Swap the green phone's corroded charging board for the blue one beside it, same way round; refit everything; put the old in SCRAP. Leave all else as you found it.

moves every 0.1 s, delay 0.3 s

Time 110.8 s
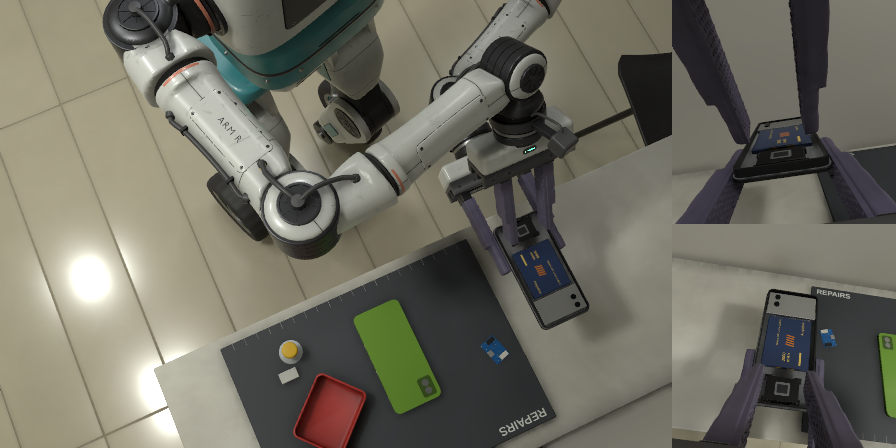C575 R567767318523582447408499460043e491714311 L571777310541501409409500459076e589768431

R499514500500500500489
R500511499
hold
hold
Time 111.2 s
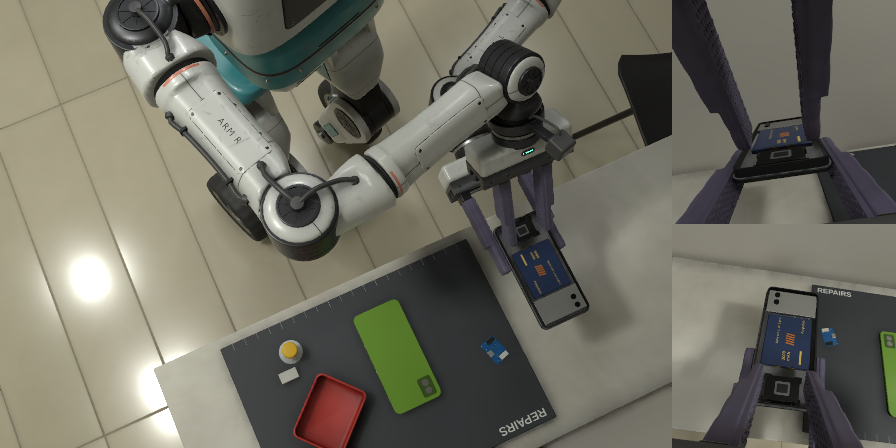C575 R567768318523582447408500460043e490715310 L571777310541501409409500459076e589768431

hold
hold
hold
R500500500500500500494
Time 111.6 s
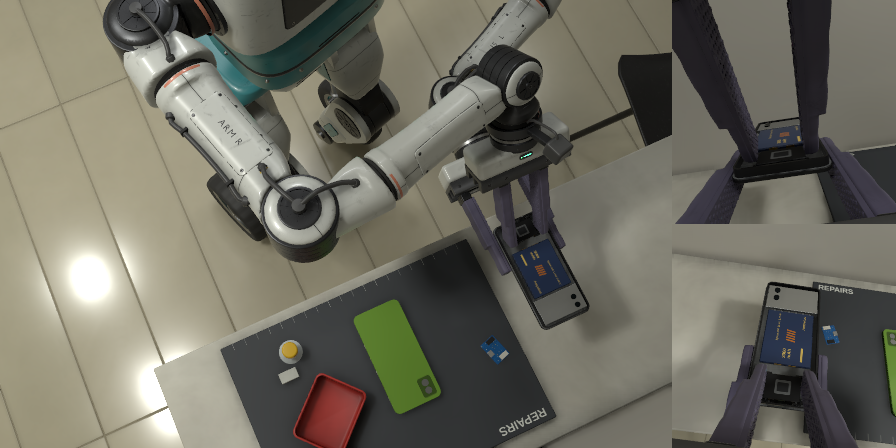C575 R567771318523582447408500460037e490717310 L571777310541501409409500459076e589768431

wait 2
R501496498
R503492493
R509492480
R514496470
R515499469
R513502474
R508505483
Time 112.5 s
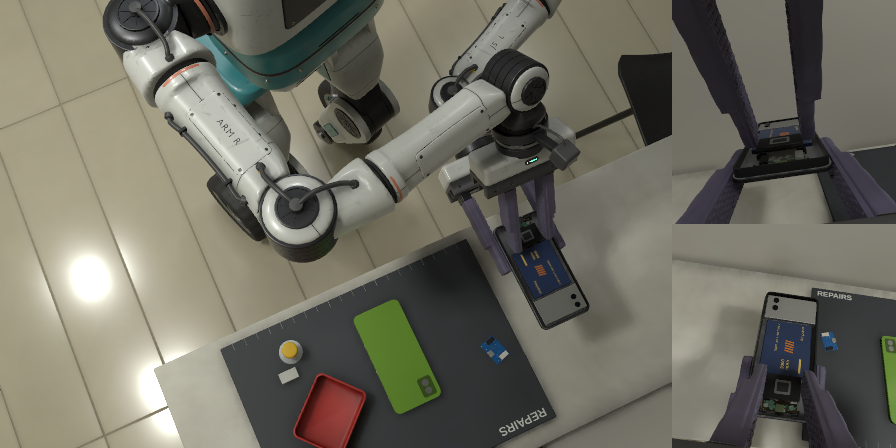C575 R569769314523582447408500460037e490715310 L571777310541501409409500459076e589768431

R504506492
R501504498
hold
hold
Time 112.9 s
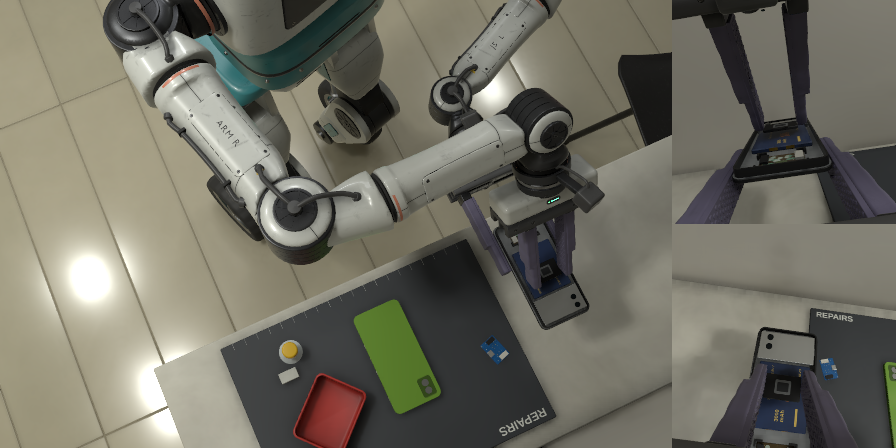C575 R574770303523582448408500460037e489716309 L571777310541501409409500459076e589768431

R500500500
R500500500500500500510
R500500500500500500506
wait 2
R499499501
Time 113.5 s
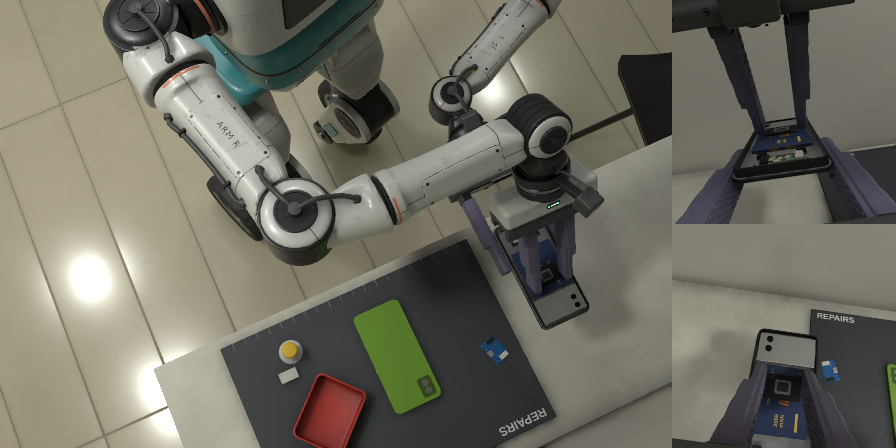C575 R574771302523582447408500460037e489717309 L571777310541501409409500459076e589768431

R497496506
R494493513
R489494525
R485498533
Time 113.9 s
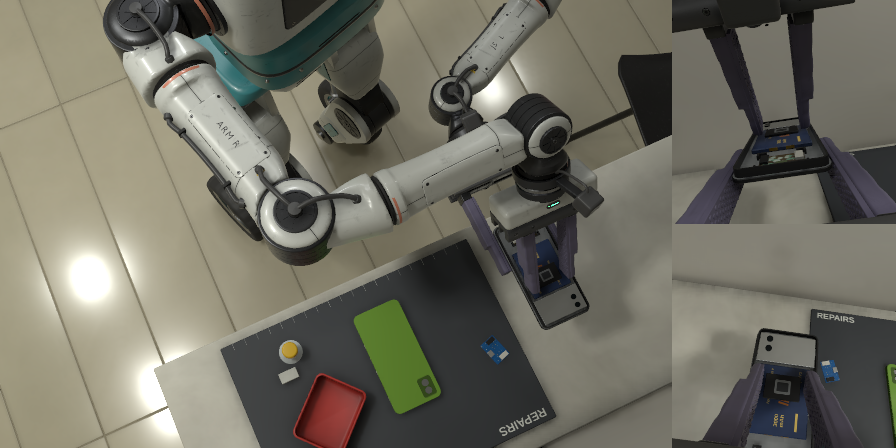C575 R574771302523582447408500460043e489717309 L571777310541501409409500459076e589768431

R486502531
R489506523
R494509512
R498509504
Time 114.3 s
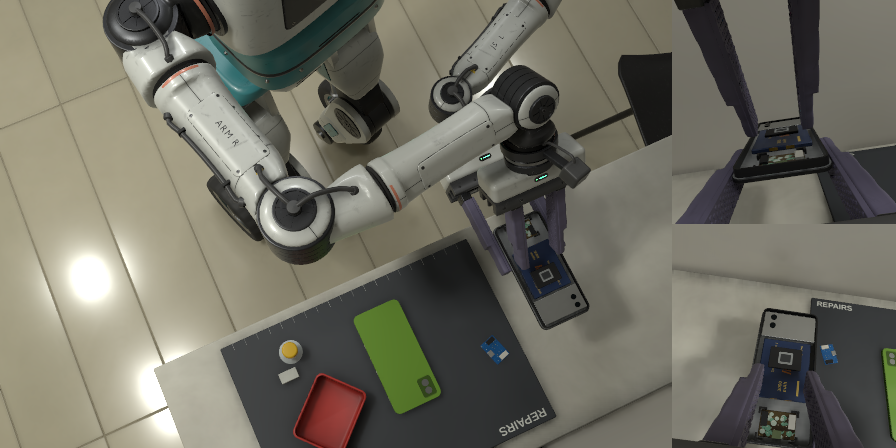C575 R570769312523582447408500460043e490716310 L571777310541501409409500459076e589768431

R500506500
hold
hold
R500500499500500500489
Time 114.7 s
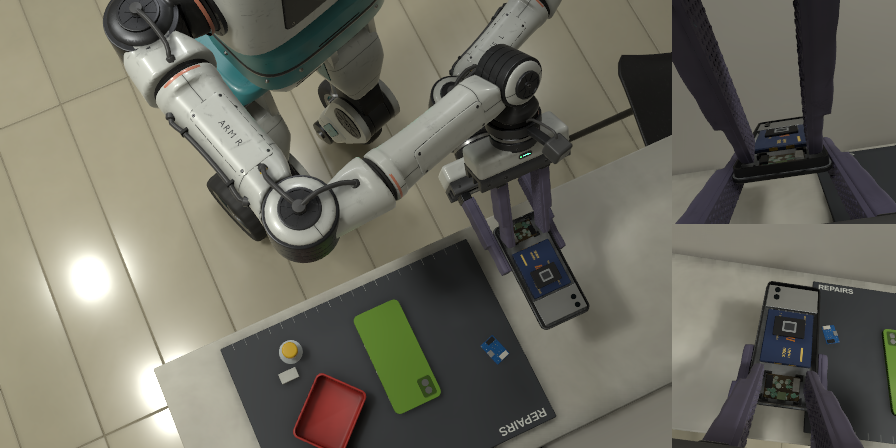C575 R567772318523582447408500460043e491717310 L571777310541501409409500459076e589768431

hold
hold
hold
hold
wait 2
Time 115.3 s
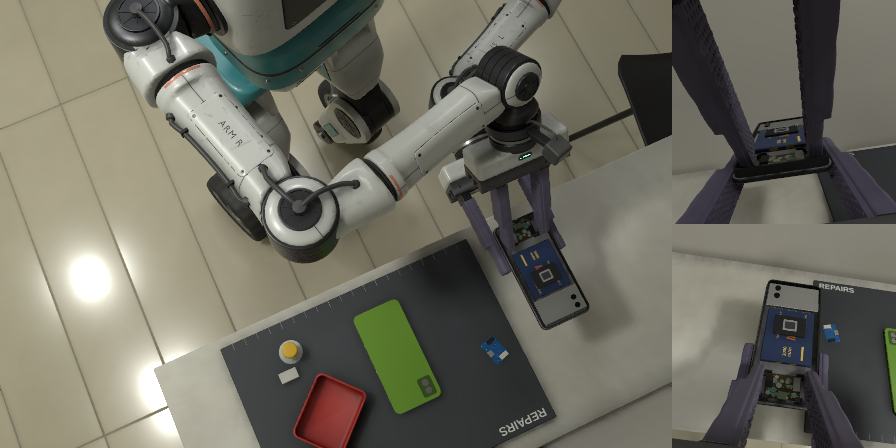C575 R567772318523582448408500460043e490717310 L571777310541501409409500459076e589768431

R500500500500500500494
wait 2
R500495500
R500489500
R497483497
R492481492500499500500
R478489479500496500500
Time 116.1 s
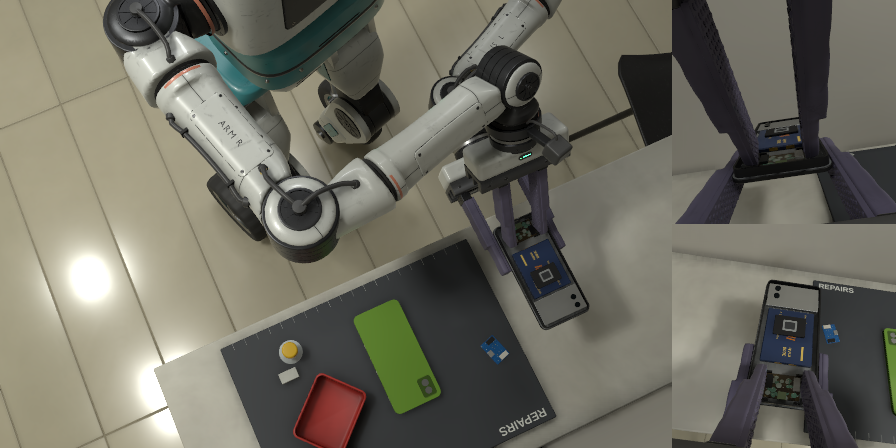C575 R567771318523582447408500460037e490717310 L571777310541501409409500459076e589768431

R464499466500494500500
R457506460500494500500
R456509460500494500500e438504475
R457510460500494501500
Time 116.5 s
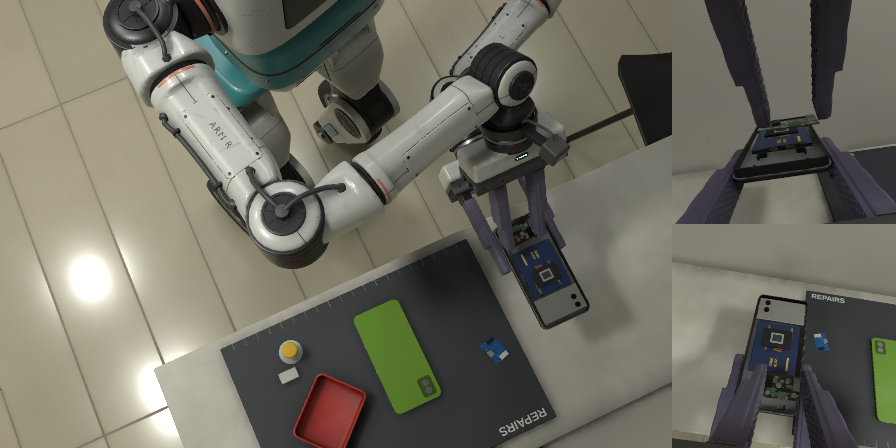C575 R563765314525582448410500457037e484714306 L571777310541501409409500459076e589768431

R457511459500494501500
R457513460500494500500
R457513460500494500500
R457514460500494501500
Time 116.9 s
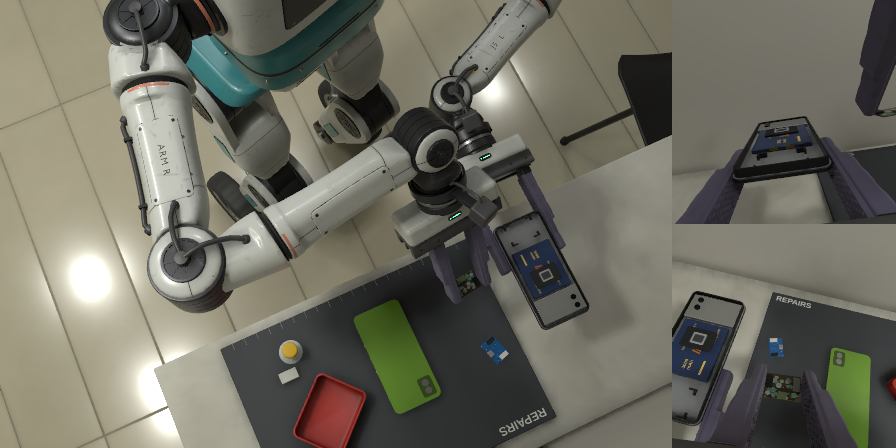C575 R543768296530582451414500449037e457716295 L571777310541501409409500459076e589768431

R457515460500494501500
R458517461500494500500e443503515
R459518462499494500500
R462519465499494500500
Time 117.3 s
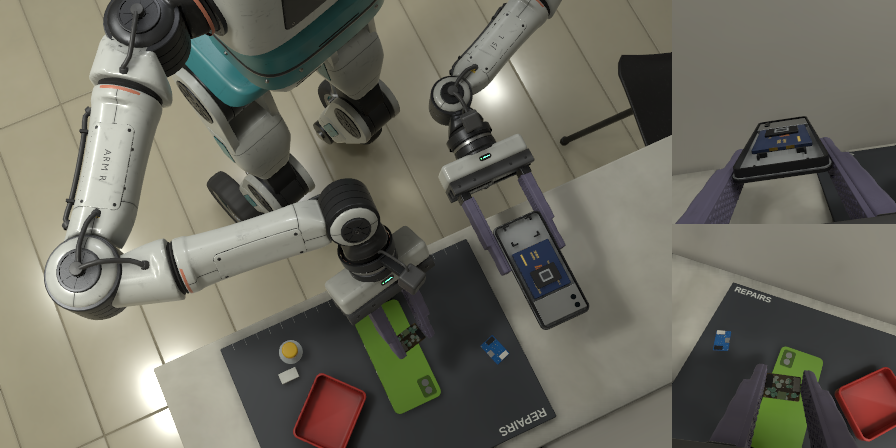C575 R524774279534582454420500441037e427721295 L571777310541501409409500459076e589768431

R467521470500495500500
R478519479500497500500
R488516488
R495509495
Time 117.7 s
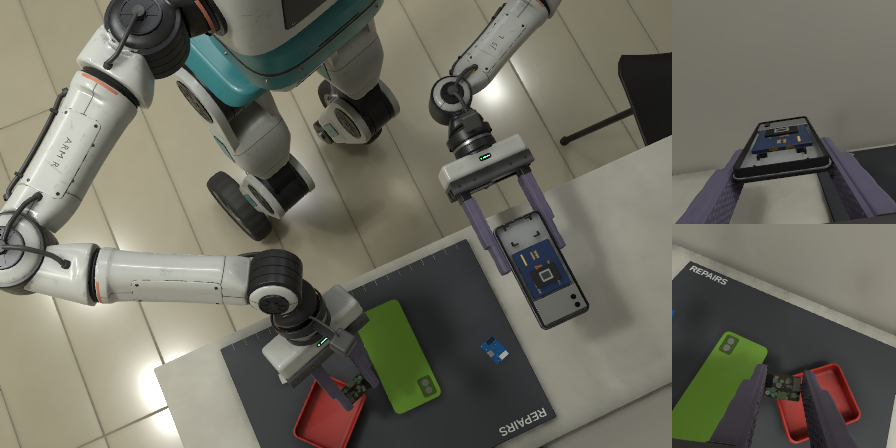C575 R506782263538582457426500433037e406723303 L571777310541501409409500459076e589768431

R498503499
R499500500500499500500
hold
hold
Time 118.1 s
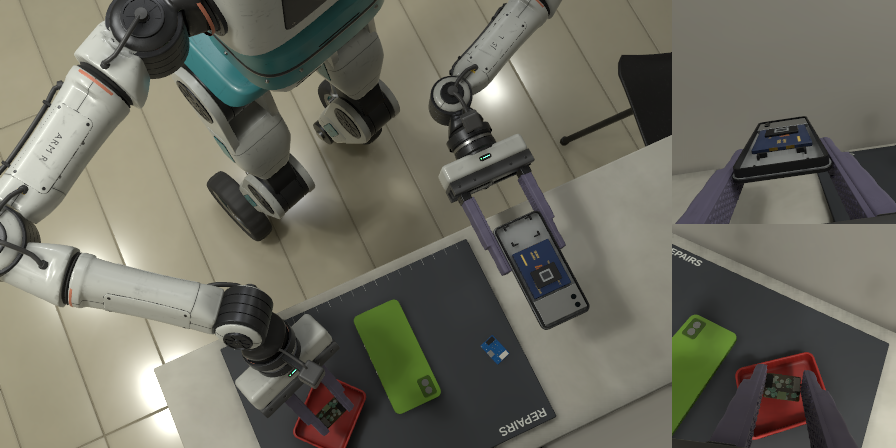C575 R499789257540582458428500431037e401724306 L571777310541501409409500459076e589768431

R500508500
R500517499
R499521499
R500519500
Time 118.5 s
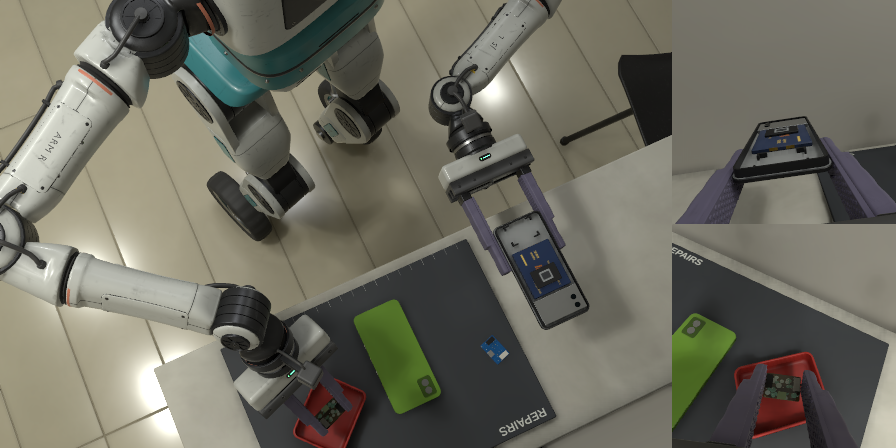C575 R499789256540582458428500430037e400724306 L571777310541501409409500459076e589768431

R500514500
R500510500500500500510
R500505500500500500506
hold
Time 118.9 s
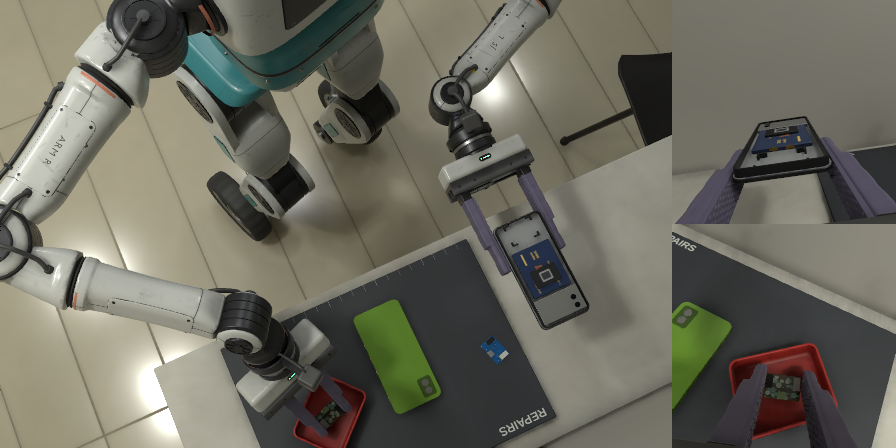C575 R499797256540582459428500430037e402725305 L571777310541501409409500459076e589768431

hold
hold
hold
hold
